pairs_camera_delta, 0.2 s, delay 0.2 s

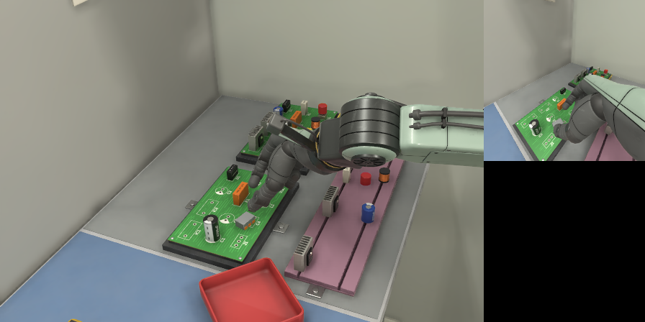R 23 47 831, -51 70 50, 3 -56 83, 23, tips 19 27 149, 20 85 150, 8 52 89, -14 48 79. Base. Camera 603, -7 -83 -56

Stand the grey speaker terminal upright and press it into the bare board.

position x=+4 y=+6 z=-7 rotation rx=+3.0 ry=+16.7 rz=+18.2 grip=+1 thumb thumb_x=+0 thumb_y=+0 thumb_z=+0 index index_x=+0 index_y=+0 index_z=+0 middle middle_x=+0 middle_y=+0 middle_z=+0 ring ring_x=+0 ring_y=+0 ring_z=-1 | base forward=+0 left=+0 turn_left=+0.0
